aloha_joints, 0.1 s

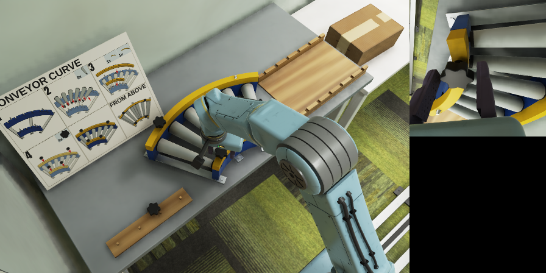R joints -10 30 -12 103 -7 56 32, 559 14 111, 0 0 -100, 79 61 0, 49. Torso joints 504. Base. Camera 194 335 993, 40 -32 -86, -62 -78 0
[-0.176, 0.527, -0.203, 1.790, -0.125, 0.982, 0.556, 0.68, 0.504, 0.000, 0.000, 0.000]

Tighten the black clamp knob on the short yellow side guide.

[-0.154, 0.518, -0.170, 1.801, -0.145, 0.974, 0.459, 0.68, 0.504, 0.000, 0.000, 0.000]
